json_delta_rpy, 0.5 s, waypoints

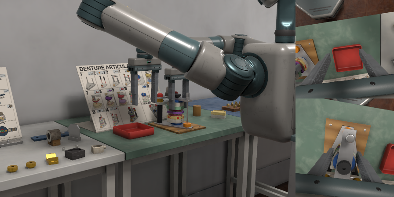R 539 10 915, 0 0 -100, -1 100 0, 65. L 494 229 968, 0 0 -100, -1 100 0, 82. Base. Camera -615 1078 1220, 78 -61 -17, -61 -79 1

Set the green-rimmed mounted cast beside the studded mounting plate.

{"right": {"position": {"x": 0.5, "y": -0.2, "z": 8.2}, "rotation": {"roll": -0.1, "pitch": 0.1, "yaw": 0.0}, "grip": 0.43}, "left": {"position": {"x": 0.1, "y": 0.0, "z": 0.0}}, "base": {"forward": 0.0, "left": 0.1, "turn_left": 0.0}}
